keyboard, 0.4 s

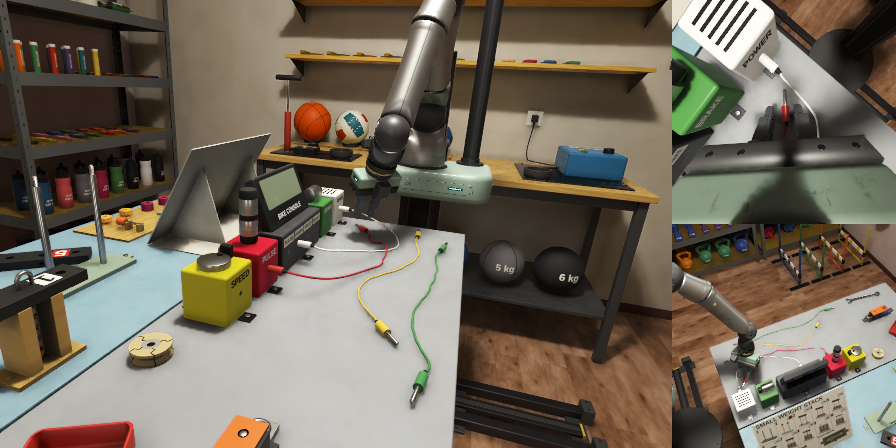R 85 296 991, -18 92 36, 89 0 46, 27. Base. Camera 347, 2 32 95, 100 -5 0

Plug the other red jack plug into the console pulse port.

> d3 f27 s4 e1
